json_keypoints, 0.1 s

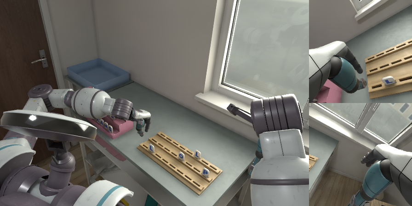R 379 -579 1247, 1 0 -100, 87 -50 1, 119, tips 21 -14 152, 30 130 154, 6 130 155. L 689 -27 940, 10 -1 -100, -98 16 -10, 8, tips 21 -38 153, 24 -78 155, 9 -55 93. Camera -183 -473 1738, 77 34 -53, 41 -91 1
{"right": {"points": [378.6, -579.2, 1367.5, 319.1, -544.8, 1247.0, 439.6, -614.1, 1248.0], "thumb": [21.4, -13.6, 151.9], "index": [29.9, 129.6, 153.6], "middle": [5.8, 130.3, 154.5]}, "left": {"points": [677.1, -25.0, 1059.8, 675.1, -24.4, 939.0, 702.3, -28.7, 941.8], "thumb": [21.0, -38.3, 153.4], "index": [23.5, -78.0, 155.1], "middle": [8.9, -54.8, 93.0]}}

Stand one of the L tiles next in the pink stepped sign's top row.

{"right": {"points": [378.2, -579.4, 1367.5, 318.9, -544.8, 1247.0, 439.4, -614.1, 1248.0], "thumb": [21.2, -13.5, 151.9], "index": [30.0, 129.5, 153.6], "middle": [5.7, 130.2, 154.5]}, "left": {"points": [656.8, -68.5, 1040.8, 654.8, -68.1, 920.1, 681.6, -72.3, 922.7], "thumb": [21.2, -39.1, 153.3], "index": [23.3, -77.8, 155.3], "middle": [8.9, -54.8, 93.2]}}
